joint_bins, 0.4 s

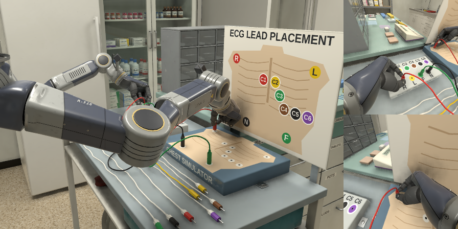R joints 22 74 -67 49 76 -48 32, 727 -72 76, 2 58 -82, 100 -3 0, 0, tips 15 37 125, 16 56 126, 7 45 62, -10 43 56, -22 42 51. L joints 49 57 -51 74 76 -71 14, 604 217 75, -6 -62 -78, -100 9 1, 0, tips 14 -37 124, 16 -57 125, 6 -45 63, -10 -43 56, -22 -41 51. Torso joints 526. Base. Camera 108 -844 422, 48 82 -31, 86 -51 -1

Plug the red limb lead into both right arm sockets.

128 131 129 131 127 125 132 6 127 111 133 125 144 133 128 128 128 128 128 128 128 128 128 128 132 128 132 126 125 132 7 127 141 132 126 116 132 128 128 128 128 128 128 128 128 128 128 128 128 128
